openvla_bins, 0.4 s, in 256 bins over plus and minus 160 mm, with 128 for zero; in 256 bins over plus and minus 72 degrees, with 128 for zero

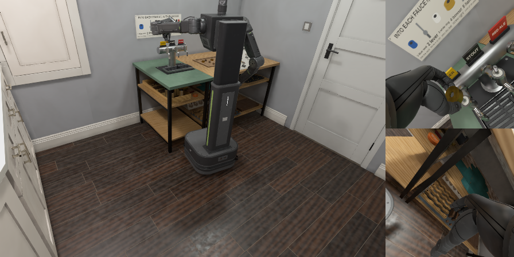R 391 -324 2211, 15 82 55, -56 -39 73, 81, tips 13 -10 103, 18 89 104, 3 90 105, -10 90 102, -24 88 86. L -237 -825 2107, -5 84 54, 55 48 -68, 29, tips 13 -17 105, 20 -59 105, 6 -59 105, -8 -36 47, -19 -35 43. Base. Camera 1515, 5 -84 -55

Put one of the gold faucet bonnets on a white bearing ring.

128 128 128 128 128 128 255 128 128 128 128 128 128 128 128 128 128 128 128 128 128 128 127 139 135 129 117 120 46 128 128 128 128 128 128 128 128 128 128 128 128 128 128 128 128 128 128
